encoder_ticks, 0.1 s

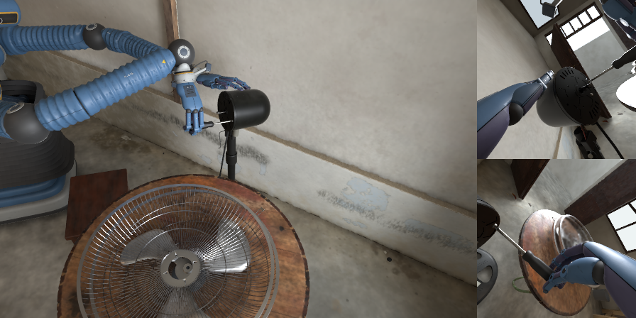R joints 150 50 -108 67 69 -110 84, 893 -623 864, -13 2 -99, 15 -99 -4, 20, tips 13 28 144, 24 63 144, 6 63 144, -10 46 135. L joints 128 -16 -97 37 83 -9 36, 1049 -468 806, 34 -64 -68, -63 38 -68, 20, tips 62 -120 84, 29 -154 118, -17 -156 126, -24 -145 124. Torso joints 11. Camera 765 -1476 1616, 23 65 -73, 96 -29 5
3754,2616,820,2813,2835,798,3007,20,13,28,144,24,63,144,6,63,144,-10,46,135,3508,1870,945,2464,2987,1942,2456,20,62,-120,84,29,-154,118,-17,-156,126,-24,-145,124,11

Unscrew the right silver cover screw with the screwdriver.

3770,2610,785,2846,2786,809,3021,5,17,54,141,21,42,135,5,51,138,-10,41,133,3494,1856,990,2445,3094,1867,2359,5,62,-121,84,30,-129,135,-20,-139,136,-16,-131,133,10
